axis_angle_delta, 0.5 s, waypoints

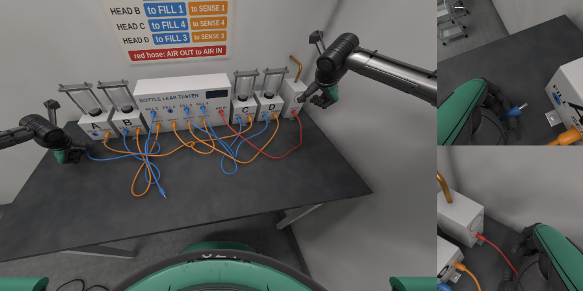R 577 -318 1021, 27 24 -93, 24 -95 -17, 13, tips 17 27 106, 17 67 107, 7 43 74, -10 41 66, -21 39 60. L 466 512 870, 41 -26 -87, 16 -92 35, 0, tips 20 -36 105, 18 -57 107, 7 -45 62, -10 -44 56, -22 -42 51. Base. Head 0 47. Camera 109 0 1350, 63 0 -78, 0 -100 0

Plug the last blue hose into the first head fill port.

right position: 0.0 0.0 0.0; gripper: 1.3; thumb: 0.0 0.0 0.0; index: 0.0 0.0 0.0; middle: 0.0 0.0 0.0; ring: 0.0 0.0 0.0; little: 0.0 0.0 0.0
left position: 0.1 0.1 0.0; rotation: 0.93 -0.17 0.31 0.2; gripper: 0.0; thumb: -0.1 -1.1 -0.5; index: 0.2 1.2 -0.8; middle: 0.0 -0.1 -0.1; ring: -0.1 -0.1 -0.2; little: 0.0 0.0 0.0
base: 0.0 0.0 0.0
